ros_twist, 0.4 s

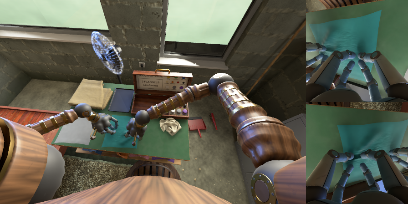R 366 164 864, 1 31 -95, 75 63 21, 34, tips 0 -27 178, 29 0 179, 0 26 179, -32 2 178. L 377 321 865, -3 -32 -95, -66 72 -22, 21, tips 0 17 179, 20 0 179, 0 -24 179, -18 0 179. Camera 102 6 1708, 53 4 -85, 7 -100 0

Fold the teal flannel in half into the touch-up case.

right_twist: {linear: {x: -0.001, y: -0.006, z: -0.002}, angular: {x: 0.00, y: 0.00, z: 0.00}}
right_gripper: {position: 0.021}
right_thumb: {thumb_x: 0.000, thumb_y: 0.013, thumb_z: 0.002}
right_index: {index_x: -0.014, index_y: 0.000, index_z: 0.000}
right_middle: {middle_x: 0.000, middle_y: -0.014, middle_z: 0.000}
right_ring: {ring_x: 0.012, ring_y: -0.001, ring_z: 0.002}
left_twist: {linear: {x: 0.001, y: 0.008, z: -0.001}, angular: {x: 0.00, y: 0.00, z: 0.00}}
left_gripper: {position: 0.007}
left_thumb: {thumb_x: 0.000, thumb_y: -0.016, thumb_z: 0.000}
left_index: {index_x: -0.017, index_y: 0.000, index_z: -0.001}
left_middle: {middle_x: 0.000, middle_y: 0.014, middle_z: 0.001}
left_ring: {ring_x: 0.019, ring_y: 0.000, ring_z: -0.001}
